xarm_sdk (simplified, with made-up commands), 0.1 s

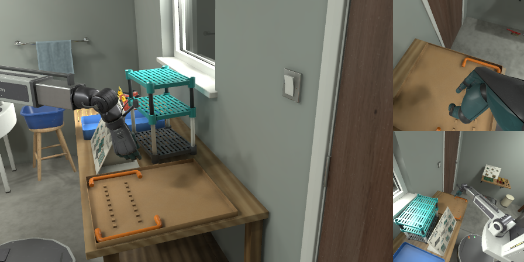R 648 -311 210, 35 59 -72, 9 -79 -61, 13, tips 15 24 122, 15 68 123, 6 36 86, -9 31 78, -18 32 70. Base. Camera 618 -1507 738, 19 91 -36, 98 -21 -2
arm.set_servo_cartesian([648.2, -310.6, 210.2, -140.0, -19.4, -9.3])
arm.set_gripper_position(122)
arm.move_thumb(15.3, 23.5, 121.6)
arm.move_index(15.0, 67.5, 122.8)
arm.move_middle(6.1, 36.1, 85.8)
arm.move_ring(-8.9, 31.1, 78.2)
arm.move_little(-18.3, 31.8, 70.2)
base.move(0.0, 0.0, 0.0)

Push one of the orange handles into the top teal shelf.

arm.set_servo_cartesian([634.5, -361.3, 174.5, -146.1, -22.0, -7.2])
arm.set_gripper_position(33)
arm.move_thumb(16.3, 35.5, 118.6)
arm.move_index(17.0, 56.5, 120.8)
arm.move_middle(6.1, 35.1, 83.8)
arm.move_ring(-8.9, 31.1, 75.2)
arm.move_little(-17.3, 31.8, 68.2)
